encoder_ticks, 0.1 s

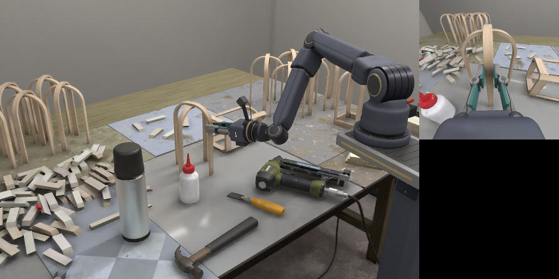R joints 14 82 39 124 -22 -84 135, 555 235 178, 87 47 -14, 47 -88 0, 17. Camera -546 820 736, 80 -42 -44, -47 -88 -1
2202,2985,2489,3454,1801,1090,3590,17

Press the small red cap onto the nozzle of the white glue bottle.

2202,2928,2522,3471,1845,1125,3593,0
